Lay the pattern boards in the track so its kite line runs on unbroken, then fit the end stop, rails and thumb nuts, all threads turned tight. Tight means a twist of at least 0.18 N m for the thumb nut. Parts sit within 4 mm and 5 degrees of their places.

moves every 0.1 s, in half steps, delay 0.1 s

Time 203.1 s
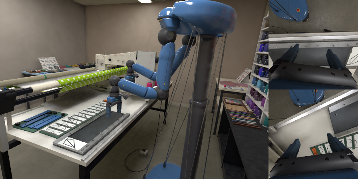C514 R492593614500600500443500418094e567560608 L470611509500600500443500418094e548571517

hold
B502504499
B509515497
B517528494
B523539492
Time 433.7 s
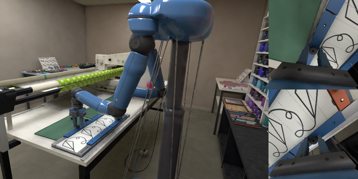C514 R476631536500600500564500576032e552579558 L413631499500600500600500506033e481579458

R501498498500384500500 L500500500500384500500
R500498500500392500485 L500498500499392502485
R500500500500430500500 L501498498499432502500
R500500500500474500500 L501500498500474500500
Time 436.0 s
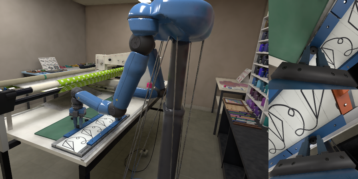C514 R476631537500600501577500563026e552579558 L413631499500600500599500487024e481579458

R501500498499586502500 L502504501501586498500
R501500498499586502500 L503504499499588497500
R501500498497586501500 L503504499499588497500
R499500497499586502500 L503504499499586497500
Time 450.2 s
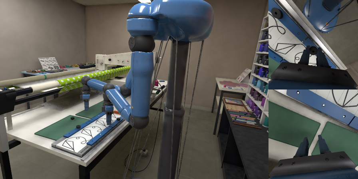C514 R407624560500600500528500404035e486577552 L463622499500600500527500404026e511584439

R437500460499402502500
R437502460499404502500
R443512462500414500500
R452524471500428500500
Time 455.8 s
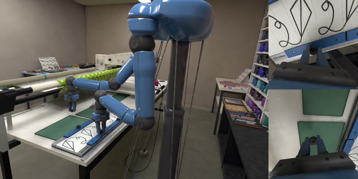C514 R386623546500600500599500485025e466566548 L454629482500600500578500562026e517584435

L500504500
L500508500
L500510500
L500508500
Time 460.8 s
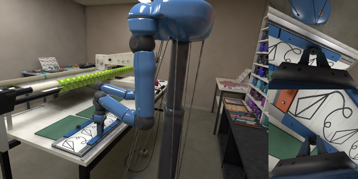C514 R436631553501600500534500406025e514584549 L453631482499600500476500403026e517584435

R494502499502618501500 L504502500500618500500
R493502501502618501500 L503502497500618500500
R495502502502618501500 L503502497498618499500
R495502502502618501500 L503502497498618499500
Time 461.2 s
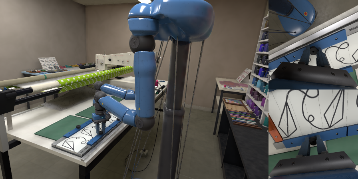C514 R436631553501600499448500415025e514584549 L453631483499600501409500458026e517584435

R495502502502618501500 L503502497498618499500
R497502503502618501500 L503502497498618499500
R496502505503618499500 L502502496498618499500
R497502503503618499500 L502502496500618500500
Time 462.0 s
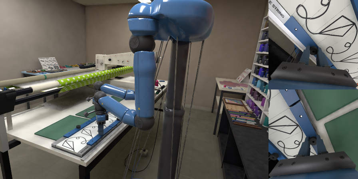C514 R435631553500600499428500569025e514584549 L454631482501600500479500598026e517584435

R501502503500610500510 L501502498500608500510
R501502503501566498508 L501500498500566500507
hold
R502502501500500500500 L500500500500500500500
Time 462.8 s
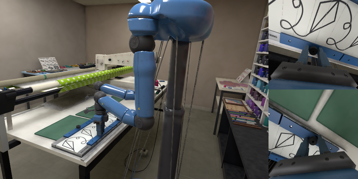C514 R435631553500600500456500590033e514584549 L454631482501600500513500599033e517584435

R500500500500384500500 L500500500499384502500
R500500500500382500500 L500500500499382502500
R500500500500384500500 L502500501500384500500
R500500500500384500500 L500500500500384500500
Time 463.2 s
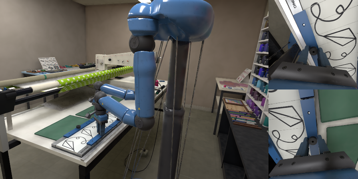C514 R435631553500600500401500511033e514584549 L454631482500600500423500564033e517584435

R500498500500384500500 L500498500500384500500
R500498500500384500500 L500498500500384500500
R500500500500384500500 L500500500500384500500
R500500500500382500500 L500500500500384500500
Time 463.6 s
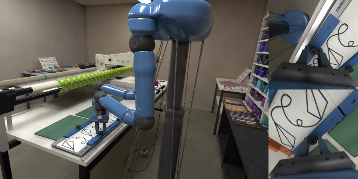C514 R435631553500600500422500438033e514584549 L454631482500600500400500492033e517584435

R500500500500382500500 L500500500500382500500
R500500500500384500500 L500500500500382500500
R502500501500384500500 L500500500500384500500
R502500501501384498500 L500500500500384500500
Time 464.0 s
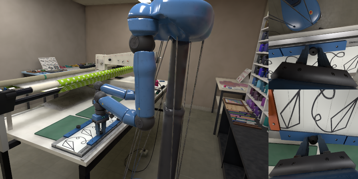C514 R435631553500600500500500400033e514584549 L454631482500600500444500417033e517584435

R500500500501384498500 L500500500500384500500
R498500499500384500500 L500500500500384500500
R500500500500384500500 L500500500500384500500
R500498500500384500500 L500498500500384500500
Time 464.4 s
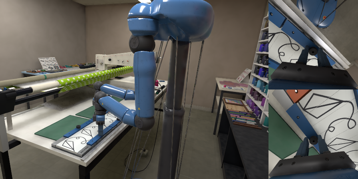C514 R435631553500600500578500437033e514584549 L454631482500600500529500404033e517584435

R500498500500382500500 L500498500500382500500
R500500500500384500500 L500500500500384500500
R500500500500384500500 L502500501500384500500
R500500500500384500500 L502500501500384500500
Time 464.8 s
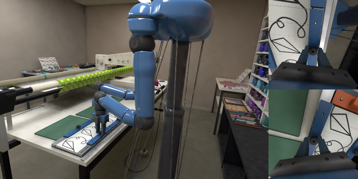C514 R435631553500600500598500521033e514584549 L454631482500600500593500463033e517584435

R500500500500384500500 L501500498500384500500
R500500500500384500500 L501500498499384502500
R500500500500392500485 L500500500499392502485
R502498501500430500500 L500500500500430500500
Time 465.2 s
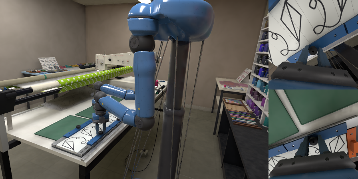C514 R435631553500600500546500589033e514584549 L454631482500600500588500548033e517584435

R502498501500472500500 L500498500500472500500
R500500500
R500500500
hold
R500500500500500500491 L500500500500500500493
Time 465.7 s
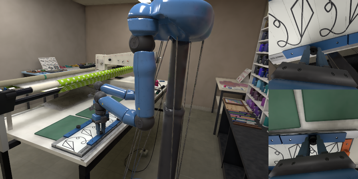C514 R435631553500600500525500597025e514584549 L454631482500600500575500566024e517584435

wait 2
R500500500500548500500 L500500500500548500500
R500500500500594500500 L500500500500594500500
R500500500500608500500 L502500501500608500500
R500500500500608500500 L501500503500608500500
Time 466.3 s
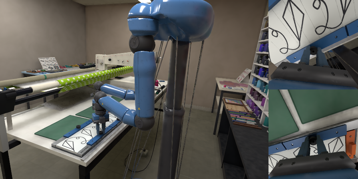C514 R435631553500600500557500582025e514584549 L454631482500600500593500536024e517584435

R500500500500608500500 L501500503500608500500
R498500499500610500500 L502500501500610500500
R498500499500610500500 L504500502500610500500
R498500499500608500500 L504500502500610500500
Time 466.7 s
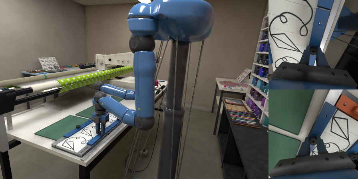C514 R435631554500600500599500512025e514584549 L453631482500600500589500455024e517584435

R496500498500608500500 L504498502501610498500
R496500498500610500500 L504498502501608498500
R496500498500610500500 L504498500500608500500
R496500498500608500500 L504498500501610498500
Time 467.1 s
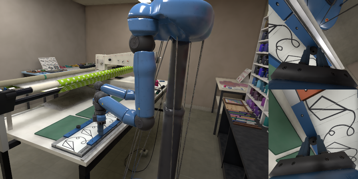C514 R436631553500600500576500435025e514584549 L453631482499600500527500404024e517584435

R496500500500608500500 L504498500500610500500
R496500500500610500500 L505498498500610500500
R496500500500610500500 L505498498498608499500
R496500500502608501500 L505498498498608499500
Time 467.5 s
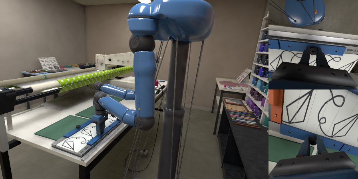C514 R436631553501600500502500400025e514584549 L453631483499600501446500416024e517584435

R495500502502608501500 L503498497498610499500
R495500502500610500500 L503498497498610499500
R495500502502610501500 L503498497498610499500
R497498503502610501500 L503498497500608500500
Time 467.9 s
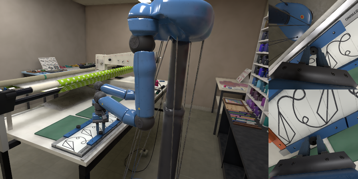C514 R436631553501600499420500439025e514584549 L453631483500600501400500494024e517584435

R497498503502610501500 L502498496500608500500
R497498503503610499500 L502498496499610502500
R497498503503610499500 L502498496499610502500
R498498504503610499500 L502498496499608502500
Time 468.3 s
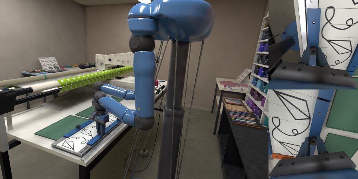C514 R435631553500600499400500508025e514584549 L454631483501600500422500562024e517584435

R498498504501608498500 L499498497500608500500
R498498504501608498500 L499498497500608500500
R499498502501610498500 L499498497502610501500
R499498502501602498510 L499498497502602501510
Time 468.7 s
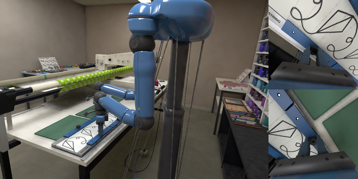C514 R435631553499600499439500579025e515584549 L454631482501600500494500600024e517584435

R499498502501560498507 L500498500502560501508
L500498500
L500498500502500501500
R502500501501488498500 L500498500500488500500
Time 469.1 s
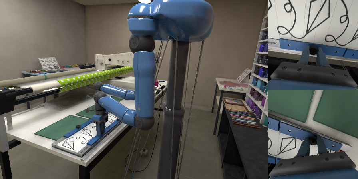C514 R435631553499600500483500599035e514584549 L454631482500600500540500591034e517584435

R502500501500446500500 L500500500500446500500
R500500500498404499500 L500500500500404500500
R500500500500386500500 L500500500500388500500
R501498498500384500500 L500500500500384500500
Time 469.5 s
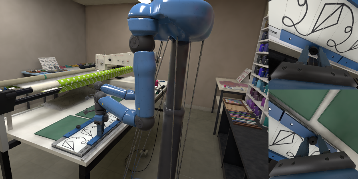C514 R435631553500600500446500584032e514584549 L454631482500600500502500600032e517584435

R501498498500384500500 L500500500500384500500
R500500500500382500500 L500498500500382500500
R500500500500382500500 L500498500500382500500
R500500500500384500500 L502500501500384500500
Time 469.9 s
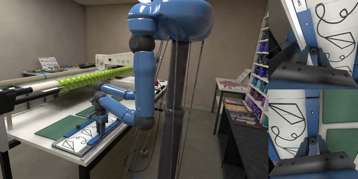C514 R435631553500600500401500511032e514584549 L454631482500600500423500564032e517584435

R500500500500384500500 L500500500500384500500
R500500500500384500500 L500500500500384500500
R500498500500384500500 L500500500500384500500
R500498500500384500500 L500500500500384500500
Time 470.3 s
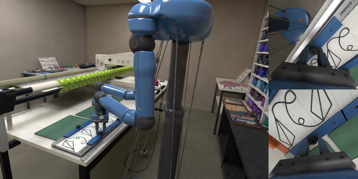C514 R435631553500600500429500429032e514584549 L454631482500600500402500481032e517584435

R500500500500384500500 L500498500500382500500
R500500500500384500500 L500498500501384498500
R500500500500382500500 L500500500501384498500
R500500500500382500500 L500500500500382500500
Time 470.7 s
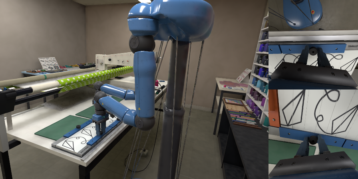C514 R435631553500600500510500401032e514584549 L454631482500600500453500412032e517584435

R500500500500384500500 L500500500500382500500
R502498501500384500500 L500500500500384500500
R502498501500384500500 L500500500500384500500
R500500500500384500500 L500498500500384500500
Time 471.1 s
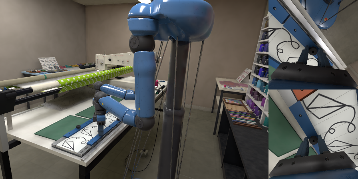C514 R435631553500600500590500456032e514584549 L454631482500600500550500413032e517584435

R500500500500382500500 L500498500500384500500
R500500500500382500500 L500500500500384500500
R500500500500384500500 L502500501500384500500
R500498500499384502500 L502500501500384500500
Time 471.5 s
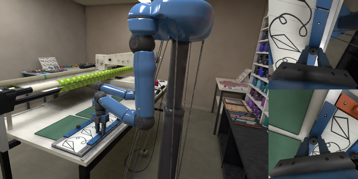C514 R435631553500600500595500532032e514584549 L453631482500600500596500474032e517584435

R500498500499384502500 L501500498500384500500
R500500500500392500485 L501500498500390500485
R500500500500432500500 L500498500500430500500
R500500500500474500500 L500498500500474500500
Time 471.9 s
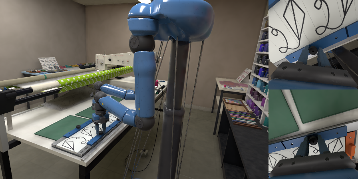C514 R435631553500600500537500593032e514584549 L454631482500600500582500557032e517584435

hold
hold
hold
hold
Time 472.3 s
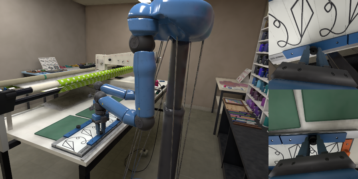C514 R435631553500600500526500597025e514584549 L454631482500600500575500566026e517584435

R500498500500500500491
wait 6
R500496500500546500500 L500500500500546500500
R500496500500592500500 L500500500500592500500
R500496500500608500500 L502500501500608500500
R501496498502608501500 L502500501500608500500
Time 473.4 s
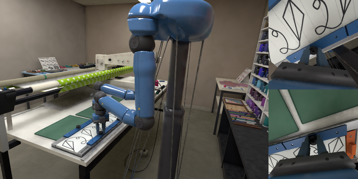C514 R435631553500600500557500582025e514584549 L454631482500600500593500536026e517584435

R501496498502608501500 L502500501500610500500
R499496497500608500500 L502500501500610500500
R499496497500610500500 L504500502500608500500
R499496497500610500500 L504500502500608500500
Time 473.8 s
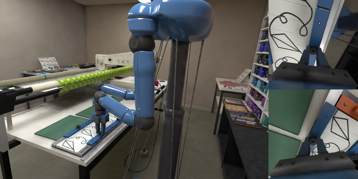C514 R435631554500600500599500513025e515584549 L453631482500600500589500455026e517584435

R496496498500610500500 L504500502500610500500
R496496498500608500500 L504500502500610500500
R496496498500608500500 L504500500500610500500
R496496498500610500500 L504500500500610500500
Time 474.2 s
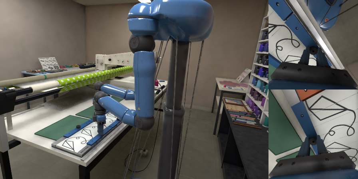C514 R436631553500600500569500427025e515584549 L453631482500600500516500401026e517584435

R496496498500610500500 L504500500500608500500
R496496500500608500500 L505500498500608500500
R496496500500608500500 L505500498500610500500
R496496500500610500500 L505500498500610500500
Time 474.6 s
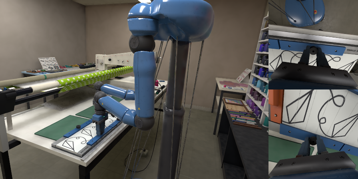C514 R436631553501600500502500400025e515584549 L453631483499600500447500415026e517584435

R495496502502610501500 L503500497500610500500
R495496502502610501500 L503500497498608499500
R495496502502610501500 L503500497498608499500
R497496503502608501500 L503500497498610499500
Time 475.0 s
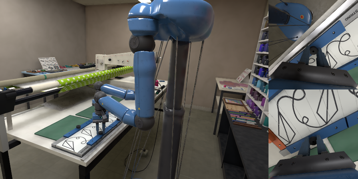C514 R436631553501600499427500432025e514584549 L453631483500600501401500483026e517584435

R497496503502608501500 L502500496498610499500
R497496503503610499500 L502500496500608500500
R497496503503610499500 L502498496500608500500
R498496504501610498500 L502498496500610500500
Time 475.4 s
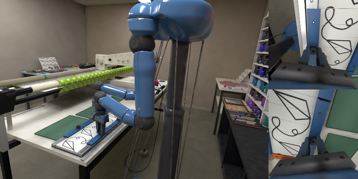C514 R435632553500600499400500508025e514584549 L454631483500600501422500562026e517584435

R498496504501610498500 L501498498500610500500
R498496504501608498500 L501498498499608502500
R499496502501608498500 L501498498499608502500
R499496502501602498510 L501498498500602500510
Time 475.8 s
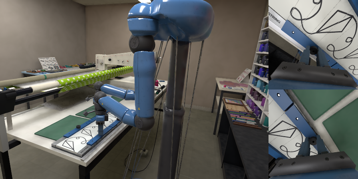C514 R435632553500600499448500585025e514584549 L454631482500600500504500600026e517584435

R501496503500562500507 L500498500500560500507
R502496501500518500500 L500498500
R500496500501498498500 L500498500500500500500
R500496500501486498500 L500500500500488500500
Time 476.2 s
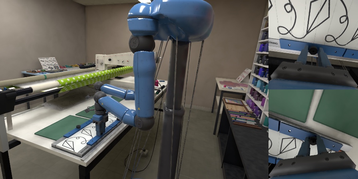C514 R435631553499600500483500598029e514584549 L454631482501600500540500592036e517584435

R502498501500448500500 L500500500500446500500
R502500501500406500500 L500500500500404500500
R500500500500386500500 L500500500500388500500
R500500500500384500500 L500500500500384500500
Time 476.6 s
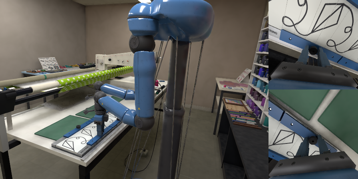C514 R435631553500600500437500578032e514584549 L454631482500600500491500600033e517584435

R500498500500384500500 L500500500500384500500
R500498500500384500500 L500498500500384500500
R500500500500384500500 L502498501500384500500
R502500501500384500500 L502500501500384500500
